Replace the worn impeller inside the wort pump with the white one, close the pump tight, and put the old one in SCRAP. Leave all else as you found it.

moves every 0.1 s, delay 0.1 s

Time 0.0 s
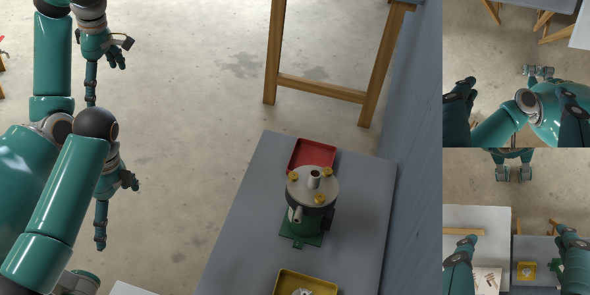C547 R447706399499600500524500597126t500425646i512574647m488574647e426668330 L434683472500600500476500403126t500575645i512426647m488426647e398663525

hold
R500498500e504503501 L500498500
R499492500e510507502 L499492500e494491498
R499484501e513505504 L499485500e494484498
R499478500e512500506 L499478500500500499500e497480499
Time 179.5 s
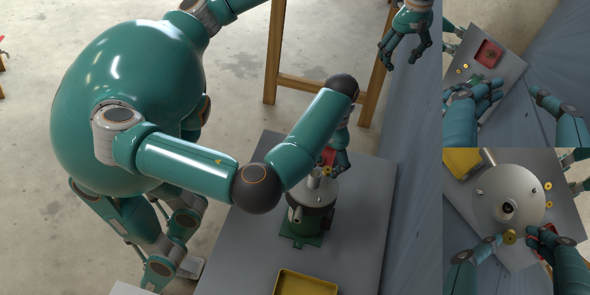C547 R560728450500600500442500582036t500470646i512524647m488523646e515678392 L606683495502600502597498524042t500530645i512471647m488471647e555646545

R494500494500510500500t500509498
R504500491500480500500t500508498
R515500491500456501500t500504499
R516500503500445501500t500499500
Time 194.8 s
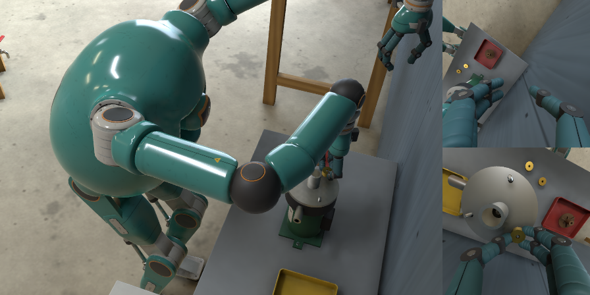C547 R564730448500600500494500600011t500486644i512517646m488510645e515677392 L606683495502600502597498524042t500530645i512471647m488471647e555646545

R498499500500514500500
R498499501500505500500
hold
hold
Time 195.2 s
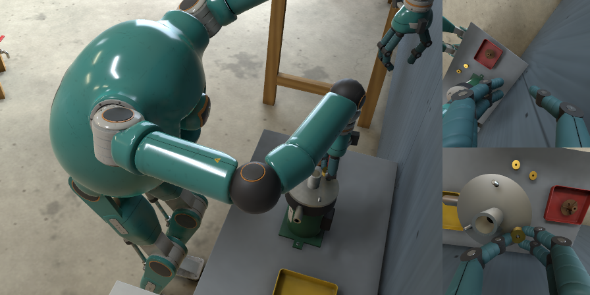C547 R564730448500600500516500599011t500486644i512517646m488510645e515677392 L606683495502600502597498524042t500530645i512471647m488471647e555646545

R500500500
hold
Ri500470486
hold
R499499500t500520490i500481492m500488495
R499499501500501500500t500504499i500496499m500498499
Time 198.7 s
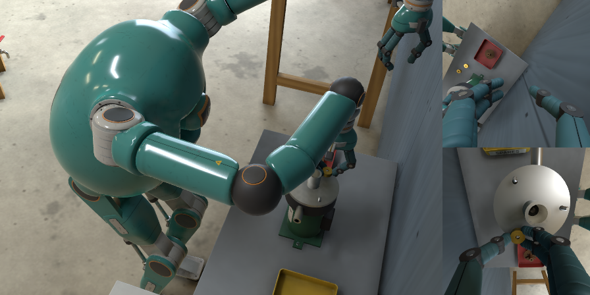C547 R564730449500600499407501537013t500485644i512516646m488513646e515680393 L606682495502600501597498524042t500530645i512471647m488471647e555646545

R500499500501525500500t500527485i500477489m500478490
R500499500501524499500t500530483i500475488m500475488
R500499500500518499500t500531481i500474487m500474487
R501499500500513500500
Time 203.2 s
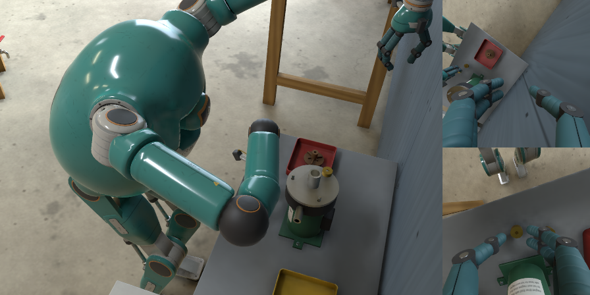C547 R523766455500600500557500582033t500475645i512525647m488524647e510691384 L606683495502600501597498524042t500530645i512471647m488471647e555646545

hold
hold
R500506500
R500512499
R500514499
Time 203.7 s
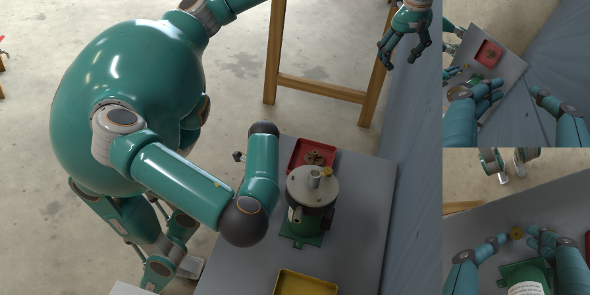C547 R523768455500600500557500582033t500475645i512525647m488524647e510692384 L606683495502600501597498524042t500530645i512471647m488471647e555646545

R500512499
R500508500
hold
Rm500501500
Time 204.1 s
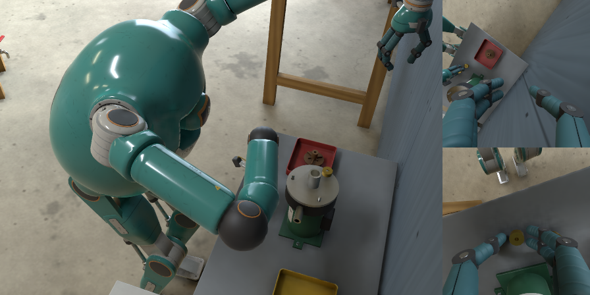C547 R524771455500600500557500582032t500475645i512524646m488524647e510696384 L606683495502600501597498524042t500530645i512471647m488471647e555646545

hold
Rt500503500i500496500m500496500
Rt500511500i500489500m500488500
R500502499499501500500i500488500
Rt500502500i500499500m500499500
Rt500505498i500497499m500496498
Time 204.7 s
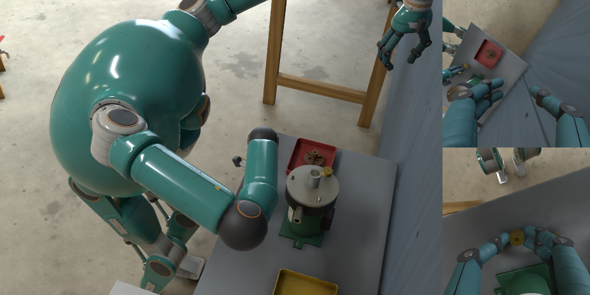C547 R524771455500600500557500582018t500482645i512517647m488517647e510696384 L606683495502600501597498524042t500530645i512471647m488471647e555646545

Rt500513494i500493496m500489495
Rt500519491i500486494m500483493
Ri500487495m500484494
R499499499i500487496m500484494
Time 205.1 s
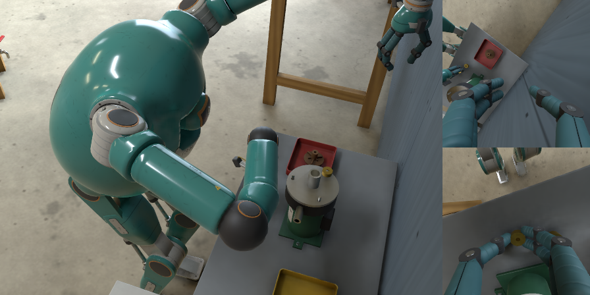C547 R524772455500600500557500582014t500485644i512515645m488516646e510696384 L606683495502600501597498524042t500530645i512471647m488471647e555646545

R499493500500499500500
R500483500m500484494
R501470500500500500500
R500459500e499471498
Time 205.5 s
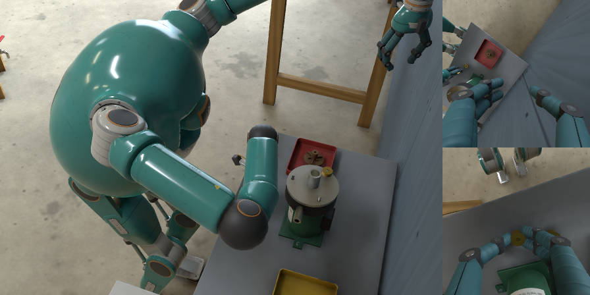C547 R523768455500600500557500582013t500485644i512515646m488515646e510694384 L606683495502600501597498524042t500530645i512471647m488471647e555646545

R500452501e498466498
R500449501
R500448501
R500448500
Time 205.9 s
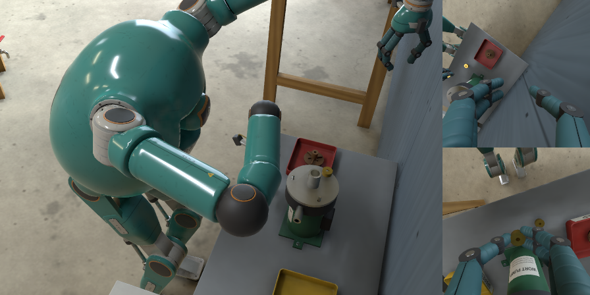C547 R524749455501600500557500582013t500485644i512514646m488515646e509681383 L606683495502600501597498524042t500530645i512471647m488471647e555646545

R502449499
R505451496500502501500
R513455489500508501500e489475496
R522463481500515500500e486480493
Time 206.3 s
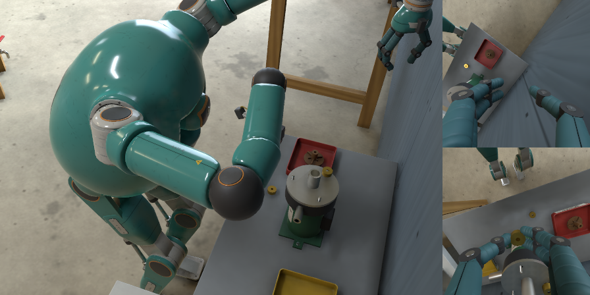C547 R524726454500600500558500582013t500485644i512514646m488515646e505668382 L606683495502600501597498524042t500530645i512471647m488471647e555646545

R531476473500522500500e488488493
R536488468500528500500
R539496466500530500500
R539500466500529500500
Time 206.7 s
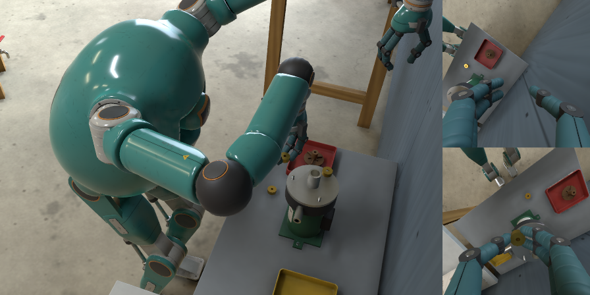C547 R537715444500600500580500560013t500485644i512514646m488515646e500663379 L606683495502600501597498524042t500530645i512471647m488471647e555646545

R537504468500527499500
R533509471499525499500
R520517483499515499500
R508521494
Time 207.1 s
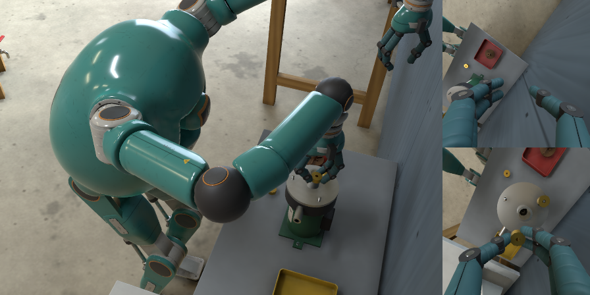C547 R553716430499600500597500523013t500485644i512514646m488515646e500665378 L606683495502600502597498524042t500530645i512471647m488471647e555646545

R501519499
R499513500e500503499
R500506501e500500500
Re500500500
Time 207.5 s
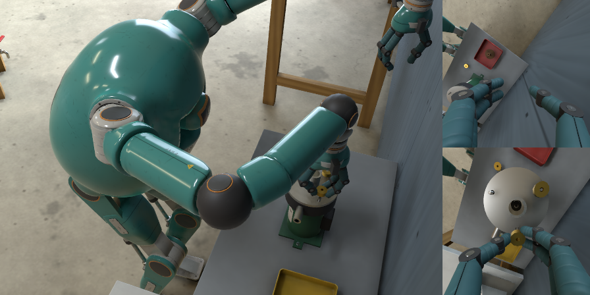C547 R555724429500600500598500518013t500485644i512514646m488515646e501669378 L606682495502600501597498524042t500530645i512471647m488471647e555646545

R500501500
hold
hold
R500502500
R500504500
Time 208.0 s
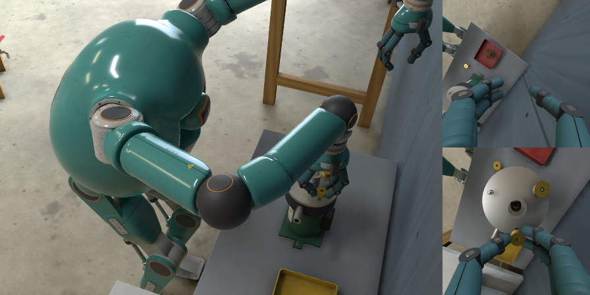C547 R555725429500600500598500518013t500485644i512514646m488515646e501669378 L606683495502600501597498524042t500530645i512471647m488471647e555646545

R500505500
R500504500
R500504500
R500504500
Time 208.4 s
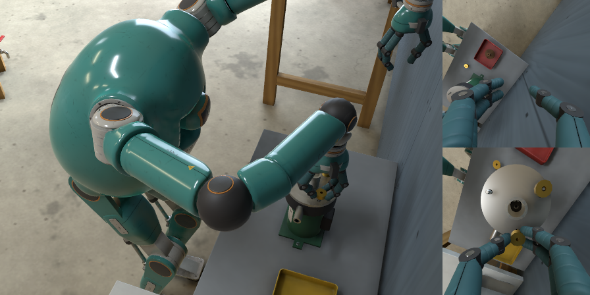C547 R555727429500600500598500518013t500485644i512514646m488515646e501670377 L606683495502600501597498524042t500530645i512471647m488471647e555646545

R500505500
R500505500
R500504500
R500504500500503500500
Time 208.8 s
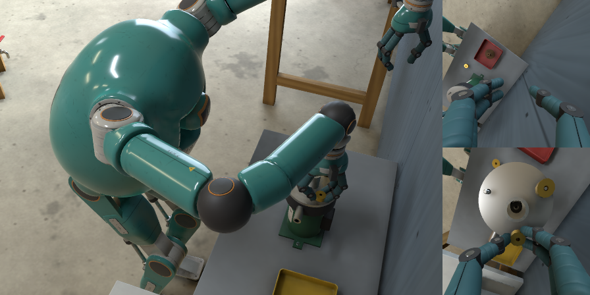C547 R555729429500600500598500518013t500485644i512514646m488515646e501671377 L606683495502600501597498524042t500530645i512471647m488471647e555646545

R500503500500520500500
R500501500500537500500e500496501
R500501500500545500500
R500501500500544500500
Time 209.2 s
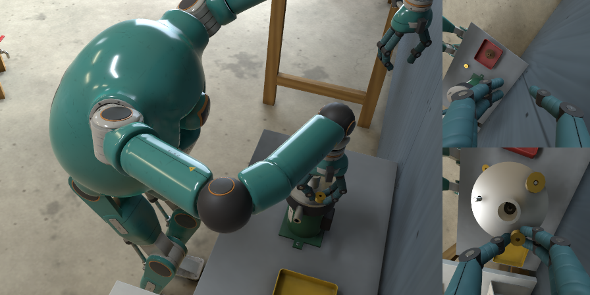C547 R555729429500600500600500491013t500485644i512514646m488515646e501670377 L606683495502600501597498524042t500530645i512471647m488471647e555646545

R500501500501528500500e499494501
hold
R499501500500502500500
hold
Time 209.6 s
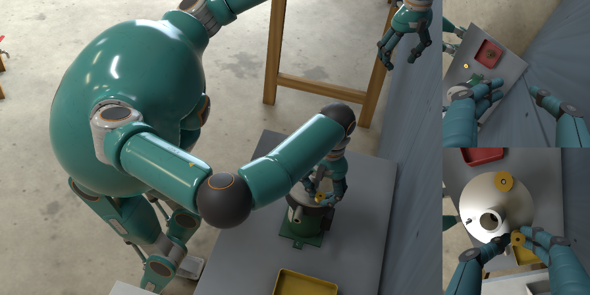C547 R555729429500600500587500451013t500485644i512514646m488515646e501668378 L606682495502600501597498524042t500530645i512471647m488471647e555646545

hold
R500500500500500500500
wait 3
Rt500514495i500489496m500486495
R499501500t500506498i500495498m500494498
Rt500499500i500501500m500501500
Rt500498500i500502500m500502500
Rt500497500i500503500m500503500
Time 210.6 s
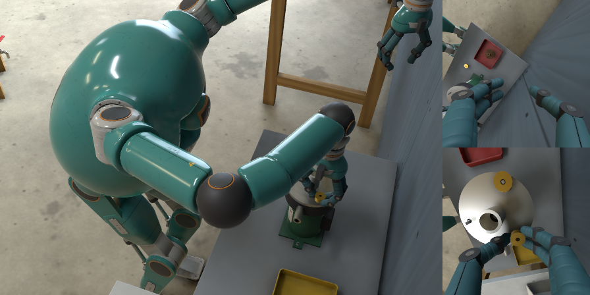C547 R555729429501600500587499450015t500484644i512515646m488516646e501668378 L606683495502600501597498524042t500530645i512471647m488471647e555646545

R500501501500496501500t500496500i500504500m500503500
R503498507500477501500m500503500
R506495511500458500500i500503500m500503500
R500496502500448500500i500501500
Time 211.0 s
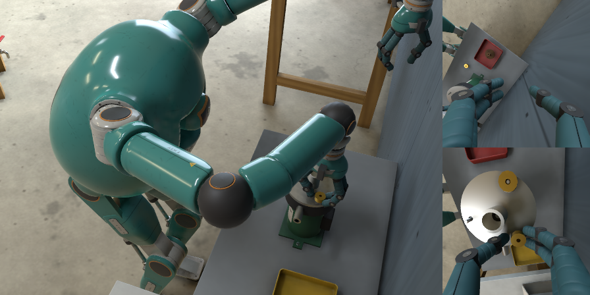C547 R556729430500600500593500463023t500480644i512519646m488521646e502669378 L606683495502600502597498524042t500530645i512471647m488471647e555646545

R494499489500447501500t500499500i500502500e492504491
R501500484499447501500t500498500i500502500m500501500e494504493
R513500487500447500500t500497501i500502501e501503500
R519501500500446501500i500502501m500501501
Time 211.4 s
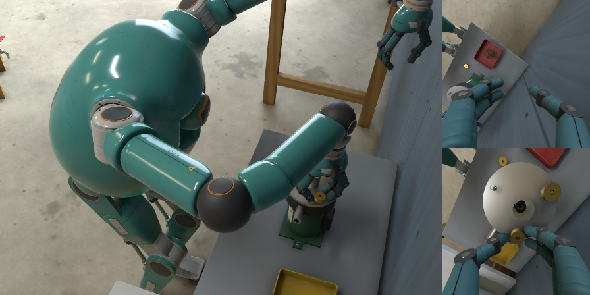C547 R556728428500600500592500539026t500478644i512521646m488522646e501671377 L606682495502600501597498524042t500530645i512471647m488471647e555646545

R518499513499450500500
R507500515499469500500
R496500511500493500500
R492500502500523499500
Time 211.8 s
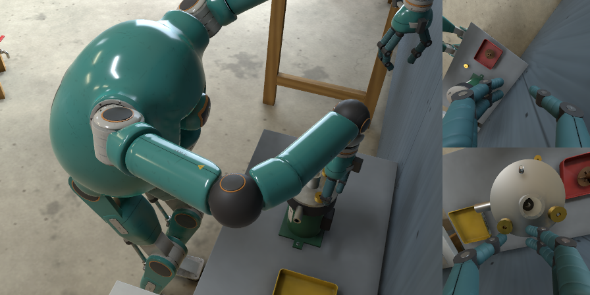C547 R562728430500600500548500588031t500475645i512523647m488523647e506673381 L606683495502600501597498524042t500530645i512471647m488471647e555646545

R491501497501546500500e493495494
R492501499501557500500e494492496
R495500503501560499500t500505499
R501500505501561499500t500506499
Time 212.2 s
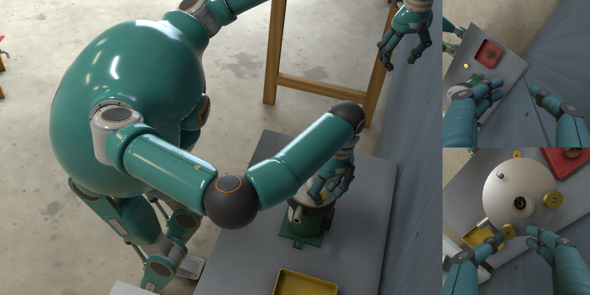C547 R559728429500600499586501550035t500471646i512523647m488523647e504671380 L606682495502600502597498524042t500530645i512471647m488471647e555646545

R505500505501556499500t500508499
R503500507500536499500
R497500508500510499500t500510498
R489500501500479500500t500508498e493497494
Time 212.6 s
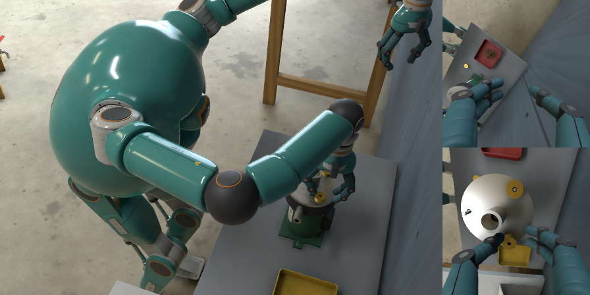C547 R559728431500600500598500480033t500473646i512523647m488523647e505670381 L606682495502600501597498524042t500530645i512471647m488471647e555646545

R485500490500455501500t500502499e488500488
R495500484500445501500t500497501e491506489
R508502484500444501500t500496501e497507495
R518499497500443501500
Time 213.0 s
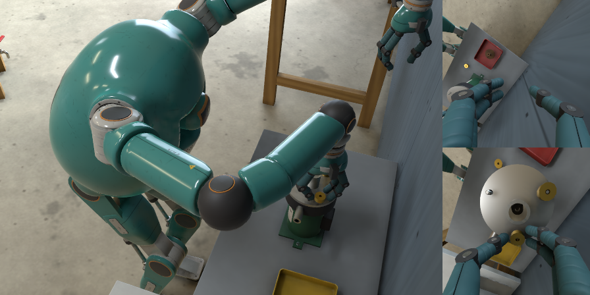C547 R555729428500600500594500533027t500479645i512523647m488523647e501671377 L606683495502600502597498524042t500530645i512471647m488471647e555646545

R520499512500445500500t500498500
R510503516499462500500
R498500511499488500500
R492499502500519500500
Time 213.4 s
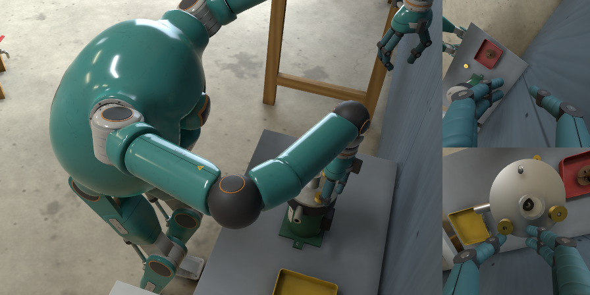C547 R562729430500600500548500588031t500475646i512523647m488523647e506673381 L606683495502600502597498524042t500530645i512471647m488471647e555646545

R491499496501545500500e493494494
R492500499501557499500t500504499e493491495
R494500503501560499500t500505499
R500500504501561499500t500507499
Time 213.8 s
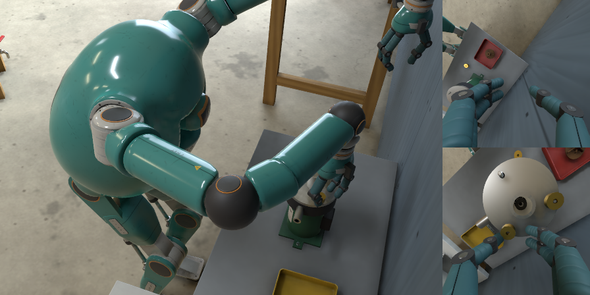C547 R559729429500600499585500553035t500471646i512523647m488523647e504671380 L606683495502600502597498524042t500530645i512471647m488471647e555646545

R505499504500558499500t500508499
R503499507500539499500t500509498
R498500509501513500500t500510498e501494503
R490500501500482500500t500508498
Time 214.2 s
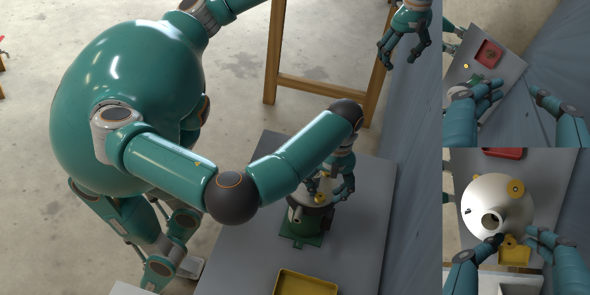C547 R559729431500600499598500480033t500473646i512523647m488523647e504670381 L606682495502600501597498524042t500530645i512471647m488471647e555646545

R485500491500457500500t500502500
R493501484500446501500t500497501
R507500483500443501500t500496501
R517500496500442501500e508506506
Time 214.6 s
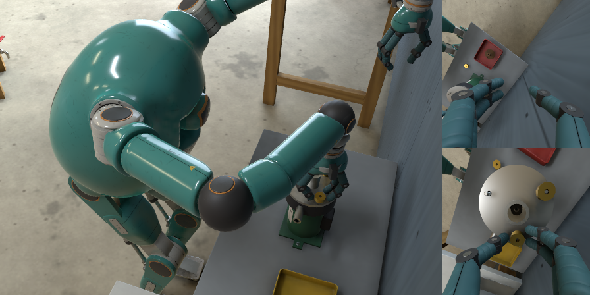C547 R555729428500600500595500530027t500479645i512523647m488523647e501671377 L606682495502600501597498524042t500530645i512471647m488471647e555646545

R520500511499443501500t500498500e515502515
R512499516499461500500
R499500512
R492501503500516500500
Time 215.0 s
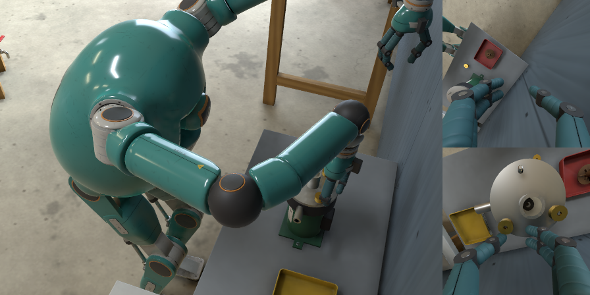C547 R562728430500600500549500587031t500475646i512523647m488523647e506673381 L606682495502600501597498524042t500530645i512471647m488471647e555646545

R491501497501543500500
R491501498501557499500e492495493
R494501502501560499500t500505499e496492498
R499501505501560499500t500506499
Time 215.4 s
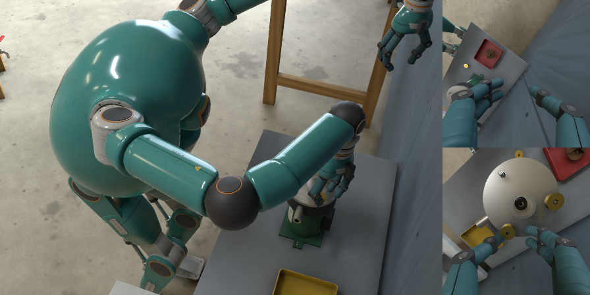C547 R559729429500600499584500554035t500471646i512523647m488523647e504672380 L606683495502600502597498524042t500530645i512471647m488471647e555646545

R505500504501560499500t500507499
R504500506501541499500t500509499
R499500509500516499500t500510498
R491500503500484500500
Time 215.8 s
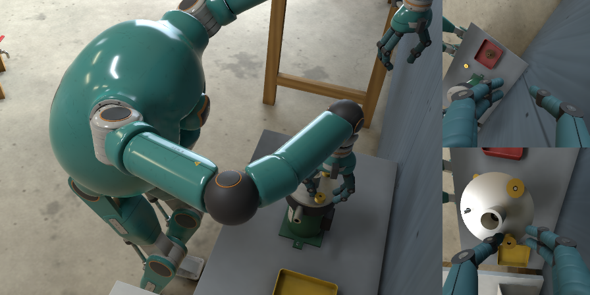C547 R559729431500600500598500480033t500473646i512523647m488523647e504670381 L606682495502600501597498524042t500530645i512471647m488471647e555646545

R484500492500458501500t500503499e488499488
R491500484500446501500t500497501
R506500483500444501500t500496501
R517500494500443501500
